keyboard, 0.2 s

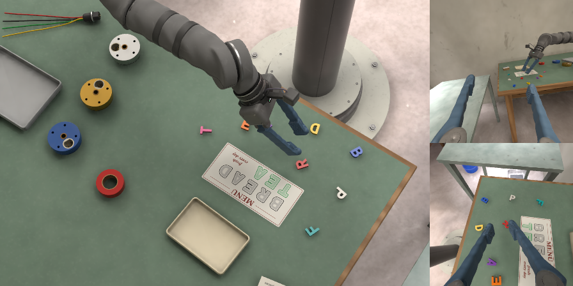R 112 1371 610, 53 80 -27, -35 -9 -93, 35. L 481 1237 815, -59 7 -80, -75 32 58, 124. Camera 2265, -4 91 40, 100 4 0

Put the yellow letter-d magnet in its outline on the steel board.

R> d26 f14 w22 i3 j3
